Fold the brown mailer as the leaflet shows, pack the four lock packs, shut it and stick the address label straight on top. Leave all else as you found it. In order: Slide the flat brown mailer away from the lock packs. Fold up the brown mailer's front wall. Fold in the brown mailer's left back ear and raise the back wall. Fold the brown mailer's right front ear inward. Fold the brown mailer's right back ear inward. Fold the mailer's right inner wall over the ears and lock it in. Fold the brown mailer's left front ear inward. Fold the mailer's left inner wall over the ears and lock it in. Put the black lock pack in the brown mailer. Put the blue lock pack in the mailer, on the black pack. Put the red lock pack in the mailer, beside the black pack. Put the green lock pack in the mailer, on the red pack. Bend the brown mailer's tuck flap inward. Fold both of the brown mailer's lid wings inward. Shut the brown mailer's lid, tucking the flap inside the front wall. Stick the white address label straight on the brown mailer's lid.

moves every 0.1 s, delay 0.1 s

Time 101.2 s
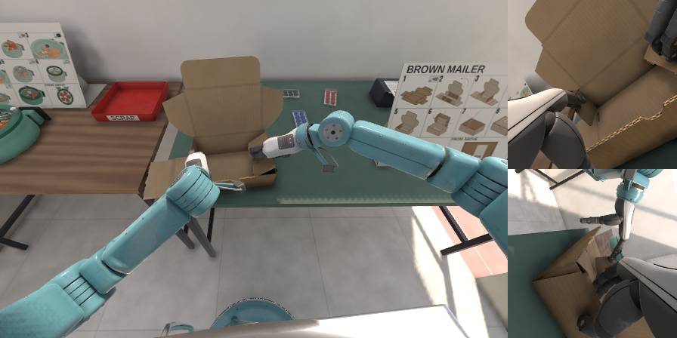C553 R513613348478587544403485482040t513526623i519585625m504578624e603569291 L466616330492597521535523409096t505524617i524373613m504368619e424603258

hold
Li500499499
R500500500m500497499
R501499498t500503499
Li501497498
Ri501499501m501497500
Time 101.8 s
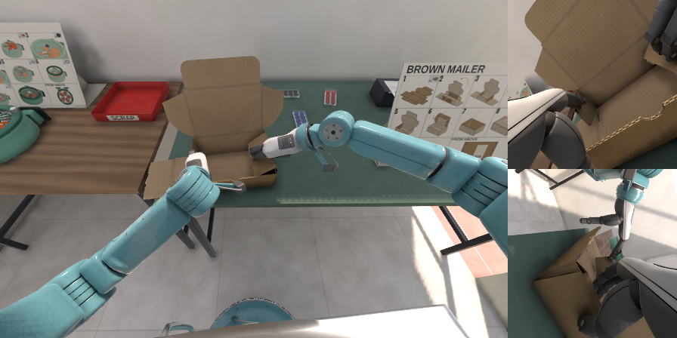C553 R513613348478587544403485482039t513527623i519585625m504577624e603569291 L466616329492597521535523409096t505524617i523375614m504368619e424603258

hold
Li499500500
Ri500499500 Li500501501
Rm500498500 L500497501
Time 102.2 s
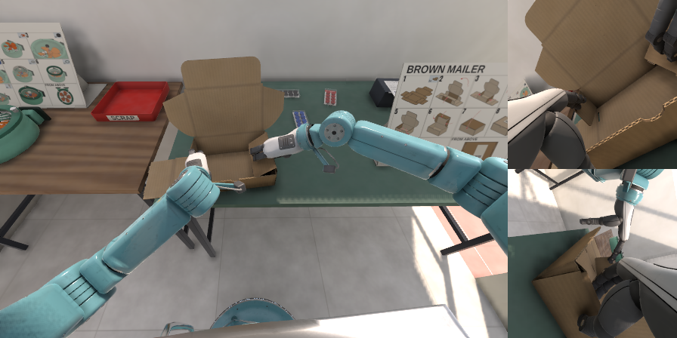C553 R513613348478587544403485482038t513527623i520584626m505577624e603569291 L466616330492597521535523409096t505524617i524372613m504368619e424603258

L500487504
Ri500500499 L497481507
Rt500503500m500499500 L491486508
Ri499500499 L488495507
